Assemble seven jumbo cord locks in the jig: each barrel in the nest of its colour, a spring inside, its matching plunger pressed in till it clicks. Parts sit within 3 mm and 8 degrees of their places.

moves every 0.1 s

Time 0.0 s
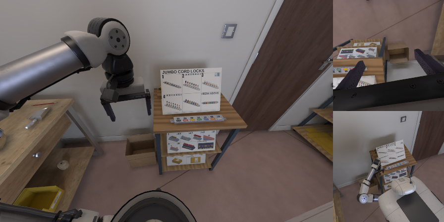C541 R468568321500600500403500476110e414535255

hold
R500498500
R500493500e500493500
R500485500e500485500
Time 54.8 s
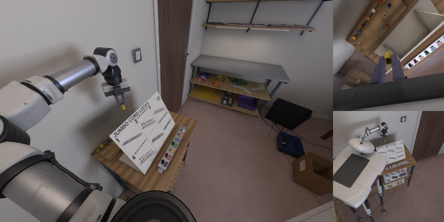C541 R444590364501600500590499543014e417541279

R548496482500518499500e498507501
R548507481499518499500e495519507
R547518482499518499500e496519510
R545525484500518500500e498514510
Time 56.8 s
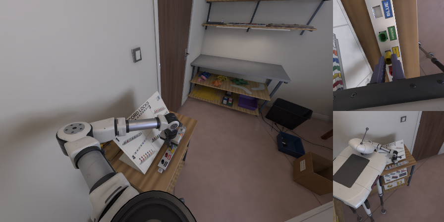C541 R505656343501600499588499452014e425577306

R500500500
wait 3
R500501500
R499502500
R499504499
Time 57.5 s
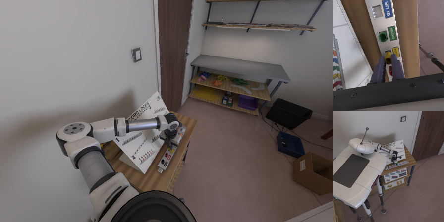C541 R505657343501600499588499452014e425577306

R499505499
R500506500
R500506500
R500506500
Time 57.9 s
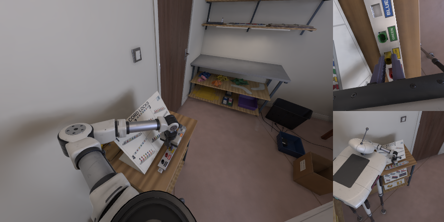C541 R505659342501600499588498452014e425578306

R500506500
R500504500
hold
hold
R500500500
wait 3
R500500500500500500511
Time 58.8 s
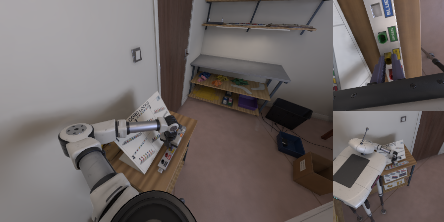C541 R505660343501600499588499452014e425579306

hold
hold
hold
hold
hold
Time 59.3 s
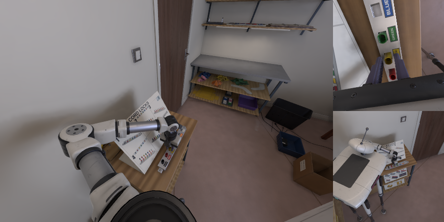C541 R505660342501600499588499452025e425579306

R500491500
R500479501
R496466503
R493458506
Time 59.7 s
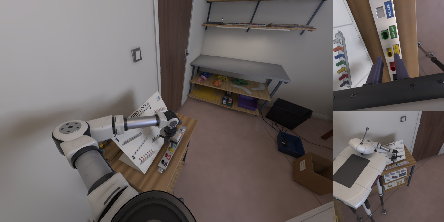C541 R503650343501600499588499452025e424574305

R489453510500503500500
R486451512500508500500
R484450513499513500500
R483450515499517499500
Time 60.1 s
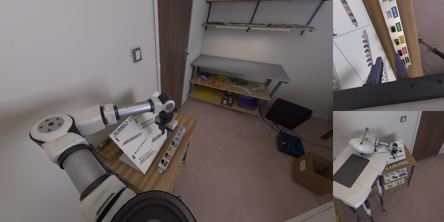C541 R497629349501600499580499440025e422563301

R482451515500519499500e497486491
R481452516500519500500
R478454518500518500500
R474457520500518500500
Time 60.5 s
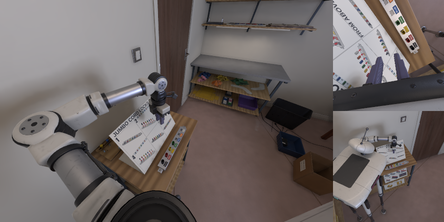C541 R488609356501600500561499421025e421557297

R469462523500519500500
R465468526500519500500
R461476528500519500500
R458482529500519500500
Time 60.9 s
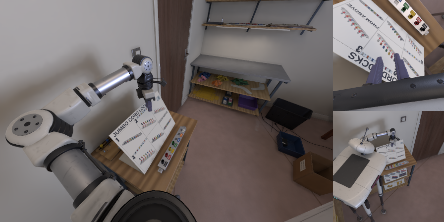C541 R473596367502600499537499407025e421555296

R456488530500518500500
R456493530501518500500e505492504
R455499531501519501500e506492505
R454503531501519501500
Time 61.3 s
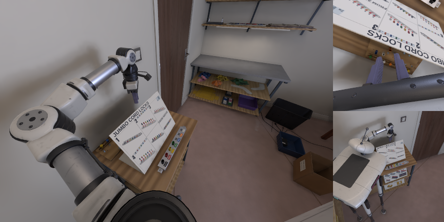C541 R454594381502600499510499401025e423553298

R455509531501519500500
R457516531501519500500
R462525529501518501500
R469534525501518501500
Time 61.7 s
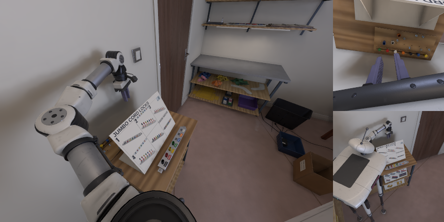C541 R438601393502600499483500401025e426558305

R480544519501519501500
R490551513501518501500
R498555508501515501500
R502555505500511501500
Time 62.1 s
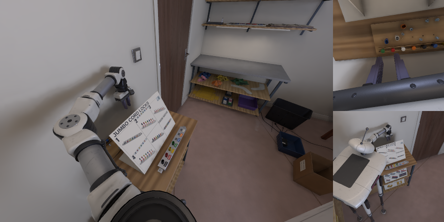C541 R434623398502600499460500408025e428568309

R503555504500506501500
R502555503
R502552502
R501547501
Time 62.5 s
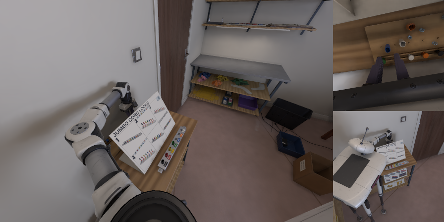C541 R435645399501600499457500410025e428579310

R501538501
R500529500
R501516500
hold
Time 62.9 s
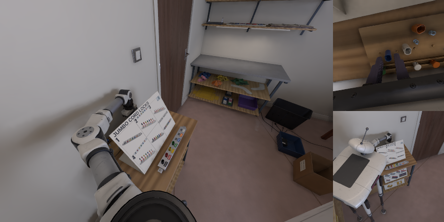C541 R435655399501600499457500410025e429586310

hold
hold
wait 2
Re500491501
R500499501e502480504
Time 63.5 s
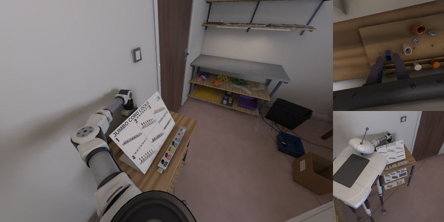C541 R435655399501600499457500410025e429584311

Re503476505
R500499501
R499499501501500500500e504476503
Re507469505
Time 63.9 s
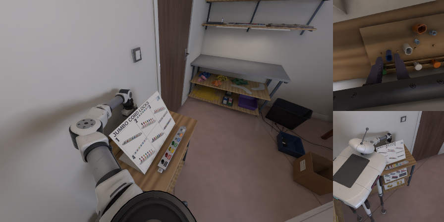C541 R436655399501600499457500410025e430575312

Re509473507
R501500500
hold
hold
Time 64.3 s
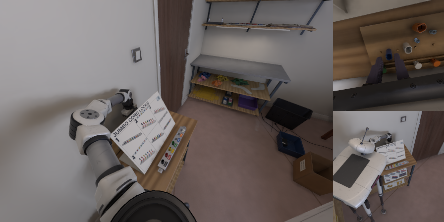C541 R435655399501600500457500410025e433569314

hold
R500503500500499499500
R500507500
R500511500500499500500
